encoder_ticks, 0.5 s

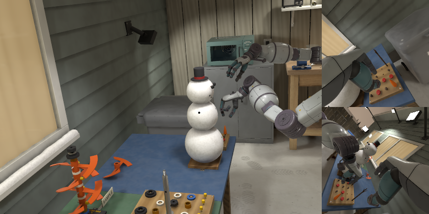R joints 51 67 -30 100 116 -45 -63, 718 -344 356, 46 32 -83, 33 80 49, 78, tips 21 9 153, 30 107 154, 6 107 154. L joints 62 3 -62 87 -2 -89 63, 754 -181 156, 20 7 -98, -98 -7 -20, 11, tips 21 -36 153, 23 -80 155, 9 -54 93. Torso joints 535. Base. Camera 484 1828 914, 31 -90 -32, -95 -30 -10
2624,2807,1707,3187,3372,1537,1332,78,21,9,153,30,107,154,6,107,154,2756,2078,1342,3035,2025,1039,2764,11,21,-36,153,23,-80,155,9,-54,93,535,0,0,2048

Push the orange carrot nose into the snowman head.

2622,2808,1707,3188,3372,1539,1332,78,21,8,153,30,107,154,6,106,154,2835,2024,1262,2839,2185,1086,2727,11,21,-35,153,23,-80,155,9,-54,93,535,0,0,2048
